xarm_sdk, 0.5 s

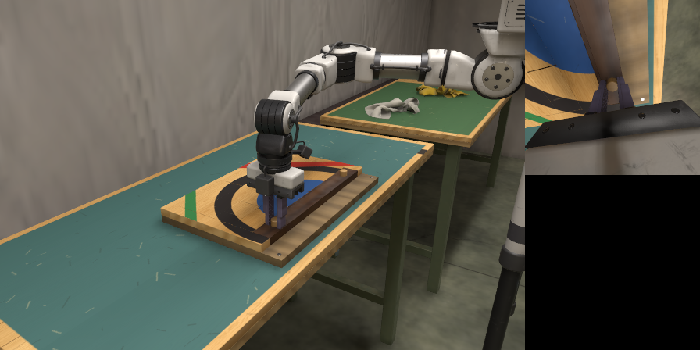R 540 467 49, 2 -1 -100, -100 0 -2, 18. Base. Camera 83 1119 488, 55 -74 -39, -81 -59 -3
arm.set_servo_cartesian([539.7, 467.2, 49.2, -179.1, -0.3, -90.2])
arm.set_gripper_position(141)
base.move(0.0, 0.0, 0.0)

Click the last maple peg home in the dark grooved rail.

arm.set_servo_cartesian([539.6, 468.2, 50.2, -179.0, -0.2, -90.3])
arm.set_gripper_position(280)
base.move(0.0, 0.1, 0.0)
